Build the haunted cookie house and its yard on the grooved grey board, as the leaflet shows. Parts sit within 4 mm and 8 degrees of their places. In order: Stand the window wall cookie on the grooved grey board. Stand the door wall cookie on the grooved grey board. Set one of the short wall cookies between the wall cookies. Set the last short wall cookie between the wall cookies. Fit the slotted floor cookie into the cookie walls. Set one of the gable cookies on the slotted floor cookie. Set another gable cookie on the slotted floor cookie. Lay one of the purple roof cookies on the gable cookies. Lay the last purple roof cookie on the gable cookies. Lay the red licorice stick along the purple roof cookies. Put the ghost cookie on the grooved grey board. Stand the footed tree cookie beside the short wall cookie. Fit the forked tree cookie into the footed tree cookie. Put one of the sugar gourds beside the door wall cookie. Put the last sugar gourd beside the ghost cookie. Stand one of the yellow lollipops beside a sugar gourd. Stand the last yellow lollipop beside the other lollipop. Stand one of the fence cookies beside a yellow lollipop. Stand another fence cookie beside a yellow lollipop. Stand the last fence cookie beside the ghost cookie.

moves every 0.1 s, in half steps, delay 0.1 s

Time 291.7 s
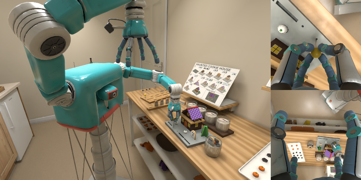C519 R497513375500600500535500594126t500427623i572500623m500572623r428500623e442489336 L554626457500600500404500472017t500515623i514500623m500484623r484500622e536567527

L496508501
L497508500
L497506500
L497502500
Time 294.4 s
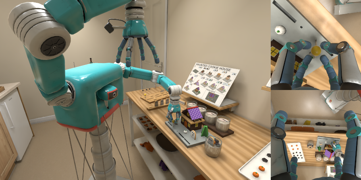C519 R497513375500600500535500594126t500427623i572500623m500572623r428500623e442489336 L554625457500600500404500472029t500521623i521500623m500479623r479500623e536566527

L487432536
L476452570500496500500
L471476596500494500500
L467490604500494500500
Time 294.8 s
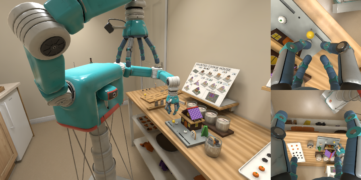C519 R497513374500600500535500594126t500427623i572500623m500572623r428500623e442489336 L551614468500600500405500470029t500521623i521500623m500479623r479500623e533560541

L467496604500494500500
L467498604500494500500
L467498604500496500500
L466498606501496501500
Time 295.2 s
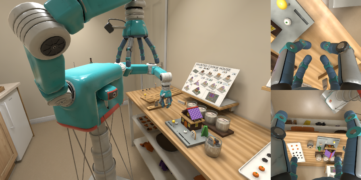C519 R497513375500600500535500594126t500427623i572500623m500572623r428500623e442489336 L544613490501600499406500466029t500521623i521500623m500479623r479500623e522554563

L467498604501494501500
L469498603500494500500
L467498604500494500500
L467498604500494500500
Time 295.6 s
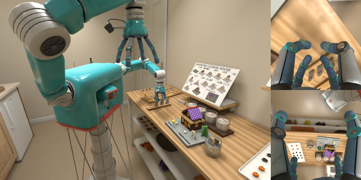C519 R497513375500600500535500594126t500427623i572500623m500572623r428500623e442489336 L537613513500600499407500462029t500521623i521500623m500479623r479500623e505540578

L467498604500494500500
L467498604503496500500
L467498604503496500500
L469498606500494500500
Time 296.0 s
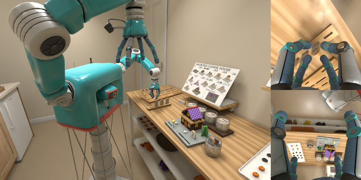C519 R497513375500600500535500594126t500427623i572500623m500572623r428500623e442489336 L530613535500600500409500458029t500521623i521500623m500479623r479500623e487521583

L469498606500494500500
L467498604500494500500
L467498604500494500500
L469498606501494501500
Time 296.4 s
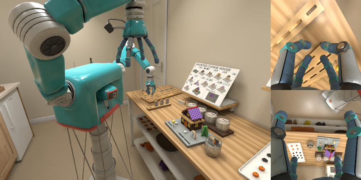C519 R497513375500600500534500594126t500427623i572500623m500572623r428500623e442489336 L523613558500600499411500454029t500521623i521500623m500479623r479500623e476507579

L467500604501494501500
L467502604500496500500
L471518596500496500500
L477546577500496500500
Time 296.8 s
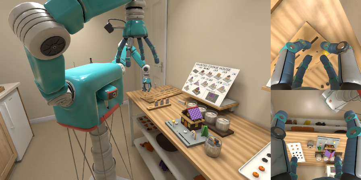C519 R497513375500600500534500594126t500427623i572500623m500572623r428500623e442489336 L516614580500600500413500450029t500521623i521500623m500479623r479500623e471504579

L486560550
L493552522
L497532505
hold
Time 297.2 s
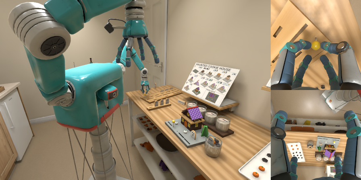C519 R497513375500600500535500594126t500427623i572500623m500572623r428500623e442489336 L513626589500600499414500449029t500521623i521500623m500479623r479500623e476511582

hold
L500498500
hold
L500506500
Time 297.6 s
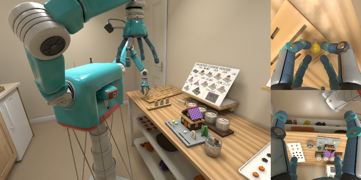C519 R497513375500600500535500594126t500427623i572500623m500572623r428500623e442489336 L513626589500600500414500449029t500521623i521500623m500479623r479500623e476511582

L500516500501498501500
L500518500
L500510500
hold
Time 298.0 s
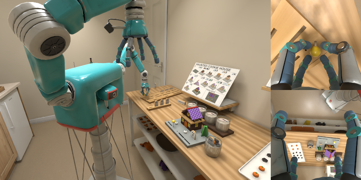C519 R497513375500600500535500594126t500427623i572500623m500572623r428500623e442489336 L513630589499600500414499448029t500521623i521500623m500479623r479500623e478513582

hold
Lt500496500i495500500m500504500r504500500
Lt500495500i494500500m500505500
Lr504500500
Lt500495500i494500499m500505500r505500500
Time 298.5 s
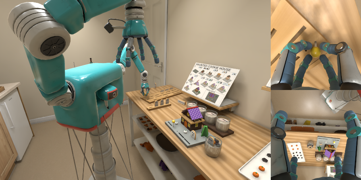C519 R497513375500600500535500594126t500427623i572500623m500572623r428500623e442489336 L513630589499600500414500448022t500518623i517500624m500482623r481500623e478513582

Lt500495500i494500499m500505500r505500500
Lt500497500i496500500m500503500r503500500
Lt500497498i494500497m500506497r505500497
Lt500496497i492500496m500508496r507500496
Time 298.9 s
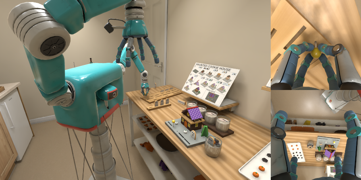C519 R497513375500600500535500594126t500427623i572500623m500572623r428500623e442489336 L513630589499600500414500448018t500515624i515500624m500484624r483500624e478513582

L500496500i493500496
L500488500m500506497
L500476500
L499470501
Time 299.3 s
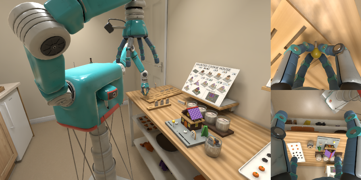C519 R497513375500600500535500594126t500427623i572500623m500572623r428500623e442489336 L514628589499600500414500448017t500515623i514500623m500484623r484500623e477512582

L499466501
L499448499499500501500
L502428496
L512412484500502500500
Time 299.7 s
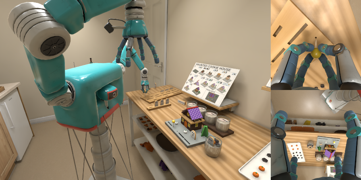C519 R497513375500600500535500594126t500427623i572500623m500572623r428500623e442489336 L514619589499600500414499448017t500515623i514500623m500484623r484500623e471506579

L526408466
L544430444500502500500
L558456429500504500500e512502505
L564478419500506500500
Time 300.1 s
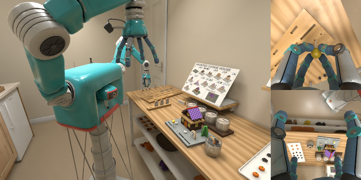C519 R497513375500600500534500594126t500427623i572500623m500572623r428500623e442489336 L521603580499600500414499450017t500515623i514500623m500484623r484500623e468501577

L568490415
L563498411499504501500
L560498411499506499500
L557498408499506499500
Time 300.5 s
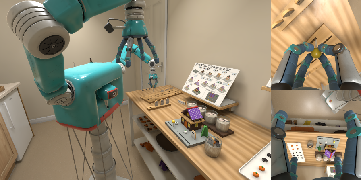C519 R497513375500600500535500594126t500427623i572500623m500572623r428500623e442488336 L535601561499600500412499453017t500515623i514500623m500484623r484500623e479510581

L555498405499504499500
L551498404499504499500
L546498402499506499500
L541496399500506500500
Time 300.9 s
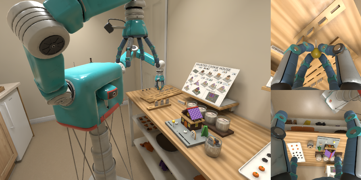C519 R497513375500600500535500594126t500427623i572500623m500572623r428500623e442488336 L547601541499600500410499457017t500515623i514500623m500484623r484500623e494528582

L537496397500504500500e584582468
L533498396499504499500
L528498397499506499500
L523498394500506500500
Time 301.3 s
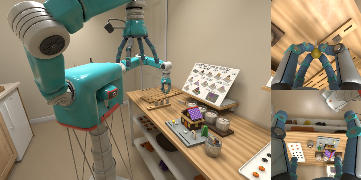C519 R497513375500600500535500594126t500427623i572500623m500572623r428500623e442488336 L555601519500600500408500460017t500515623i514500623m500484623r484500623e512544573

L520498393500506500500
L514498393500506500500
L509498393500506500500
L505496391499506499500
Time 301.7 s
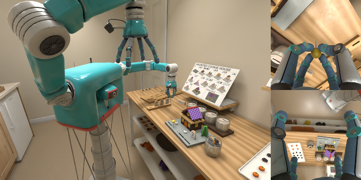C519 R497513375500600500535500594126t500427623i572500623m500572623r428500623e442488336 L559601495500600500406500465017t500515623i514500623m500484623r484500623e526553557

L500496390
L498498389500504500500
L493498391500506500500
L490502393499506499500m499507496
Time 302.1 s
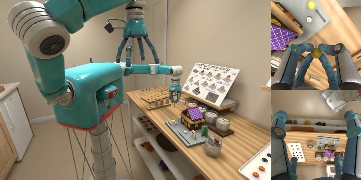C519 R497513375500600500535500594126t500427623i572500623m500572623r428500623e442488336 L560601472500600500405500468017t500515623i514500623m500484623r484500623e535556536

L487510396497506500500
L488534406
L490560423500502500500
L493580450
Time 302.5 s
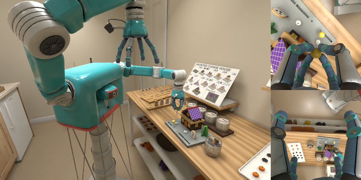C519 R497513375500600500535500594126t500427623i572500623m500572623r428500623e442488336 L558607450500600500404500471017t500515623i514500623m500485622r484500623e538561518

L496588474500502500500i494500497m499506497
L498574491
L499546499
L499522501
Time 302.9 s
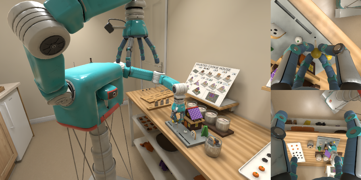C519 R497513375500600500534500594126t500427623i572500623m500572623r428500623e442488336 L557624445500600500404500472017t500515623i514500623m500484622r484500623e536568514

hold
hold
hold
L500502503
L500508503
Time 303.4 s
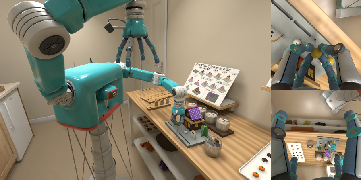C519 R497513375500600500535500594126t500427623i572500623m500572623r428500623e442488336 L557626445500600500404500473017t500515623i514500623m500484622r484500623e536569514

L500510503
L499506501
hold
Lm499506498
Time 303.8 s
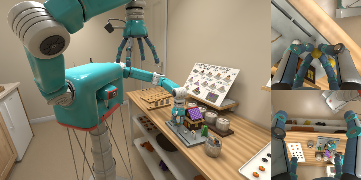C519 R497513375500600500535500594126t500427623i572500623m500572623r428500623e442488336 L557628445500600500404500472017t500515623i514500623m500484622r484500623e536569514

hold
hold
L497504500
L497508500
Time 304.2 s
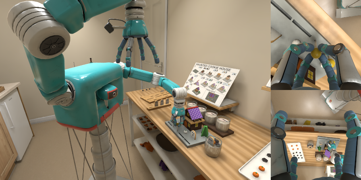C519 R497513375500600500535500594126t500427623i572500623m500572623r428500623e442488336 L557628445500600500404500472017t500515623i514500623m500484623r484500623e536570514

L499506501
hold
hold
hold
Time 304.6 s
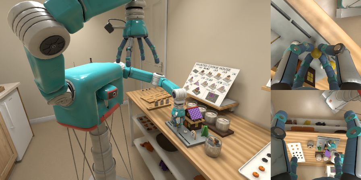C519 R497513375500600500535500594126t500427623i572500623m500572623r428500623e442488336 L557630445500600500404500473017t500515623i514500623m500484623r484500623e535570514

Lt500498500i497500499m499503499r503500499
Lt500499500i499500500m500501500r501500500
Lt500501500i502500500m500498500r499500500
Lt500503500i503500500m500497500r497500500
Lt500504499i504500499m500496499r496500499
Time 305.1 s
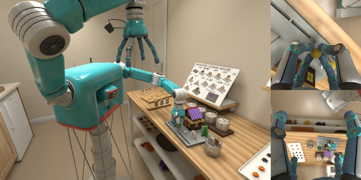C519 R497513375500600500535500594126t500427623i572500623m500572623r428500623e442488336 L557630445500600500404500473020t500516623i516500623m500483623r482500623e535570514

Lt500504500i504500500r496500500
Lt500503500i504500500m500497500r498500500
Lt500502500i503500500r499500500
Li502500500
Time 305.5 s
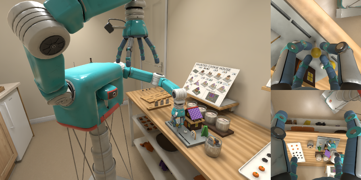C519 R497513375500600500535500594126t500427623i572500623m500572623r428500623e442488336 L557630445500600500404500472027t500520623i520500623m500479623r479500623e535570514

Lt500501500
L499488499
L497472500
L499452501
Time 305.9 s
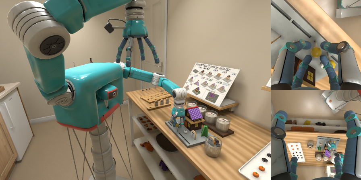C519 R497513375500600500535500594126t500427623i572500623m500572623r428500623e442488336 L557627445500600500404500473029t500521623i521500623m500479623r479500623e536569514

L499434501
L497418505
L492406512500498500500
L480418531500494500500e504472534
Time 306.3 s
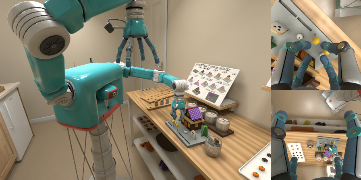C519 R497513375500600500535500594126t500427623i572500623m500572623r428500623e442488336 L557611446500600500404500472029t500521623i521500623m500479623r479500623e538561516

L464450562500486500500
L453480582500482500500
L448492589500482500500
L447498591500482500500
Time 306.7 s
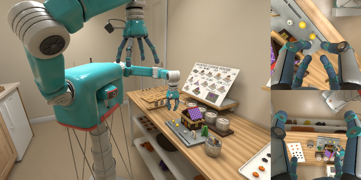C519 R497513375500600500534500594126t500427623i572500623m500572623r428500623e442488336 L548605462500600500408500461029t500521623i521500623m500479623r479500623e536560533

L447498591500480500500
L447498591501480501500
L448498589501482501500
L448500589500482500500
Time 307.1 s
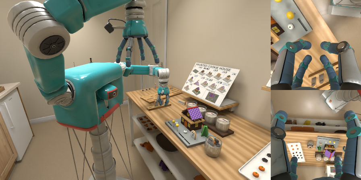C519 R497513375500600500534500594126t500427623i572500623m500572623r428500623e442488336 L537605481500600500414500448029t500521623i521500623m500479623r479500623e528557553

L452498584500482500500
L458498570501486501500
L470498551501490501500
L483498529500494500500
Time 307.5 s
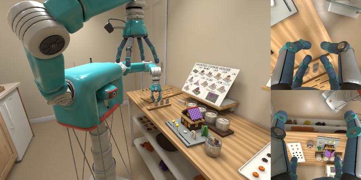C519 R497513375500600500535500594126t500427623i572500623m500572623r428500623e442488336 L528605496500600500420500439029t500521623i521500623m500479623r479500623e517551568

hold
hold
L500498500
hold
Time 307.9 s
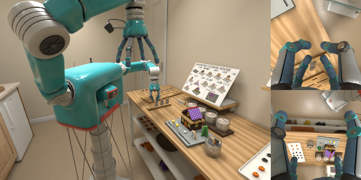C519 R497513375500600500535500594126t500427623i572500623m500572623r428500623e442488336 L527605498500600500421500439029t500521623i521500623m500479623r479500623e516550569

B501500498
B504500492
B509500481
B514499470
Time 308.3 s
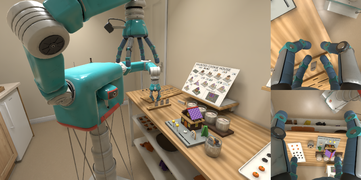C519 R497513373500600500536500593126t500427623i572500623m500572623r428500623e442488335 L530605495500600500420500440029t500521623i521500623m500479623r479500623e520550567

B518498461
R500500497 B522497455
L500498497 B527496450
R500498497 B531495447
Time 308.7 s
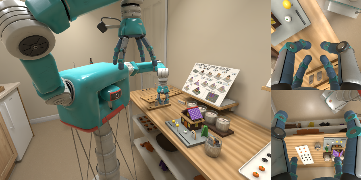C519 R493513360500600500550500587126t500427623i572500623m500572623r428500623e433488331 L544605476500600500412500453029t500521623i521500623m500479623r479500623e545550549

B534494444
B536493441
L500498500 B538491441
B539489441
